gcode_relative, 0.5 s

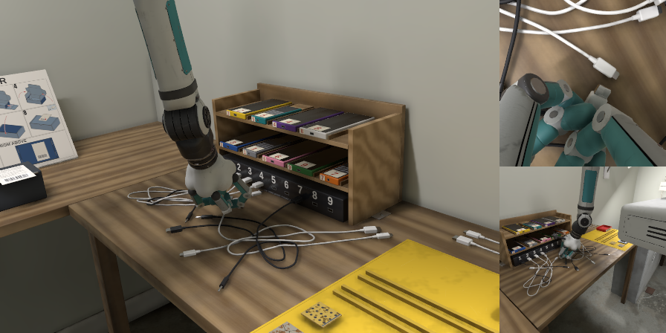R 568 94 20, 36 28 -89, 27 -94 -19, 13, tips 0 -10 133, -21 7 91, 12 17 132, 13 1 116, 10 -10 115. Base. Camera 159 -779 459, 45 82 -34, 86 -50 -7

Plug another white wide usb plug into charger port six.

G91 G1 X8.4 Y5.1 Z-0.7 A-1.1 B0.8 C0.8 S0.4
